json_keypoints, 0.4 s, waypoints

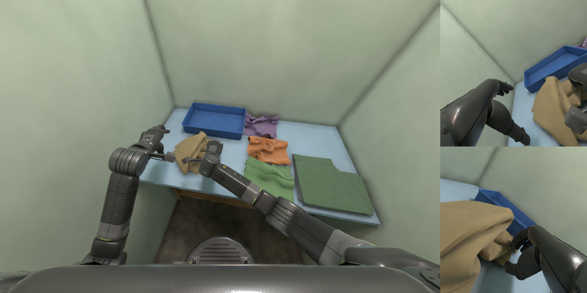R 540 43 50, 37 -3 -93, 92 -8 37, 34, tips 15 24 124, 21 71 125, 4 74 125, -12 73 122, -28 75 109. L 466 230 202, 42 0 -91, -91 0 -42, 96, tips 15 12 123, 21 -106 124, 4 -106 125, -13 -107 122, -28 -104 102. Base. Head 0 50. Camera 69 2 666, 64 0 -77, 0 -100 0
{"right": {"points": [495.7, 46.8, 160.9, 515.6, 45.2, 39.5, 565.3, 40.8, 59.7], "thumb": [15.5, 23.8, 123.9], "index": [20.8, 71.2, 125.0], "middle": [4.3, 74.0, 125.1], "ring": [-12.2, 73.4, 121.6], "little": [-27.5, 75.2, 109.3]}, "left": {"points": [415.7, 230.6, 311.0, 413.8, 230.3, 177.7, 519.0, 230.0, 226.8], "thumb": [15.1, 12.0, 123.1], "index": [21.1, -105.7, 124.2], "middle": [4.0, -106.2, 125.3], "ring": [-12.5, -106.9, 121.5], "little": [-28.1, -104.4, 102.2]}, "base": [0.0, 0.0, 0.000], "head": [0.002, 0.873]}

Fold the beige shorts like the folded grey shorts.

{"right": {"points": [496.5, 46.7, 159.4, 515.2, 45.2, 37.6, 567.3, 40.5, 58.7], "thumb": [15.5, 20.8, 123.9], "index": [20.8, 71.4, 125.2], "middle": [4.3, 72.8, 125.3], "ring": [-12.2, 71.6, 121.6], "little": [-27.6, 75.2, 109.3]}, "left": {"points": [415.8, 230.4, 311.1, 413.9, 230.3, 177.8, 519.0, 229.9, 226.8]}, "base": [-0.1, -0.2, 0.000], "head": [0.004, 0.873]}
